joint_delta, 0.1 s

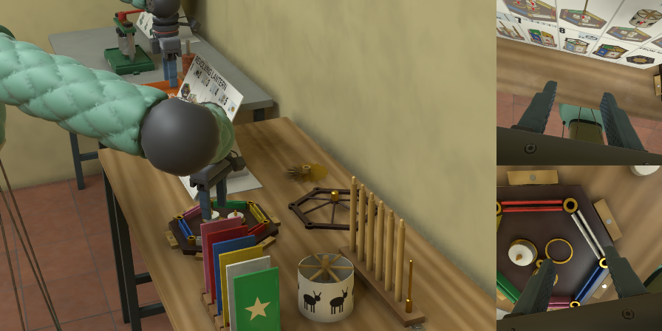R joints 78 53 -107 123 -112 72 -58, 584 -214 105, 1 0 -100, -74 -67 0, 56. L joints 83 57 -92 127 -98 85 -110, 606 224 272, 0 0 -100, 0 -100 0, 50. Torso joints 779. Base. Camera 192 -1670 920, 28 86 -43, 94 -33 -4

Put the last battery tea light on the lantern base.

R491552510512499498558500 B500500500
